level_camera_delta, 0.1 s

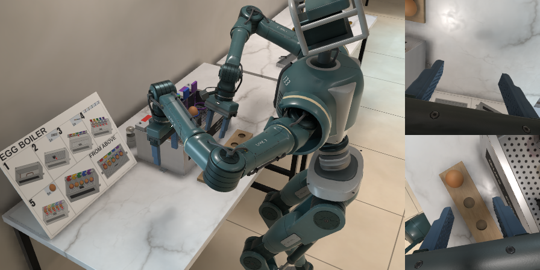R 38 850 1197, -23 94 -24, -71 0 70, 57. L -114 786 994, -1 100 1, -52 0 -86, 80. Base. Camera 1005, 0 59 81, 100 1 0

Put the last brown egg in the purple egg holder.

R488532453496480503497 L497499486499499499500 B500500500
